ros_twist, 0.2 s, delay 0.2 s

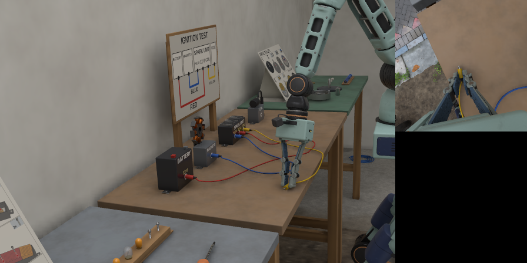R 321 300 883, 6 31 -95, 98 -21 0, 11. Base. Camera 7 1596 1414, 40 -87 -27, -91 -40 -7

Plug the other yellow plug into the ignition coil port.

twist: {linear: {x: 0.045, y: -0.174, z: 0.110}, angular: {x: 0.00, y: 0.00, z: -0.24}}
gripper: {position: 0.000}
cmd_vel: {linear: {x: 0.000, y: 0.000}, angular: {z: 0.00}}
